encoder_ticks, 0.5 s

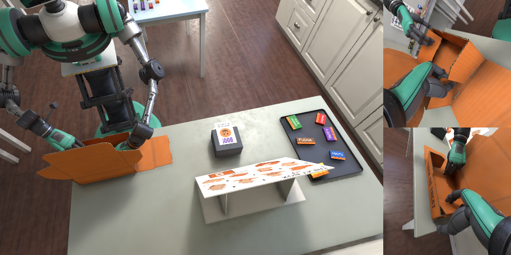R joints 31 35 -31 112 51 -75 -10, 477 -101 68, 2 0 -100, 64 77 1, 71, tips 15 4 124, 23 89 125, 7 92 125, -10 40 66, -21 39 60. L joints 51 20 -33 65 74 -82 -95, 583 103 29, 29 -9 -95, 31 95 0, 0, tips 26 -44 122, 23 -55 125, 6 -44 120, -10 -43 55, -22 -42 51. Torso joints 255. Base. Camera 1029 304 927, -50 11 -86, 28 96 -4
2404,2448,1700,3324,2631,1198,1934,71,15,4,124,23,89,125,7,92,125,-10,40,66,-21,39,60,2633,2277,1673,2793,2886,1120,968,0,26,-44,122,23,-55,125,6,-44,120,-10,-43,55,-22,-42,51,255,0,0,2048

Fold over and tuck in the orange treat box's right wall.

2502,2419,1690,3132,2813,1185,1633,69,15,4,124,23,89,125,6,88,126,-10,41,65,-22,39,59,2624,2274,1668,2777,2883,1128,959,0,21,-75,104,19,-34,116,4,-35,114,-10,-43,55,-21,-41,52,255,0,0,2048
